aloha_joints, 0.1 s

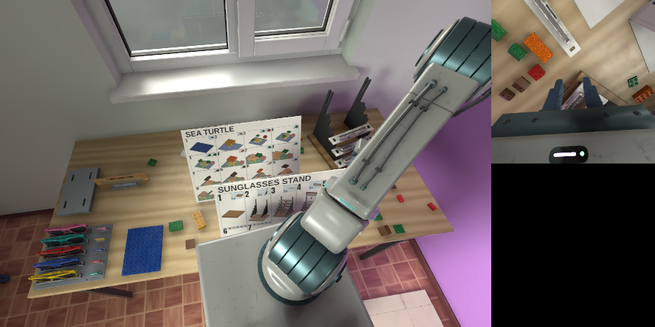R joints 59 46 1 110 15 27 -33, 336 -377 131, 9 11 -99, 61 78 14, 32. Torso joints 596. Base. Head -14 57. Camera -9 133 871, 52 -13 -84, -25 -97 0
[1.022, 0.811, 0.025, 1.918, 0.255, 0.472, -0.572, 0.29, 0.596, 0.000, 0.000, 0.000, -0.250, 0.999]

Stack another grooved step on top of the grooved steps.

[1.074, 0.809, 0.047, 2.000, 0.178, 0.403, -0.710, 0.32, 0.596, 0.000, 0.000, 0.000, -0.250, 0.999]
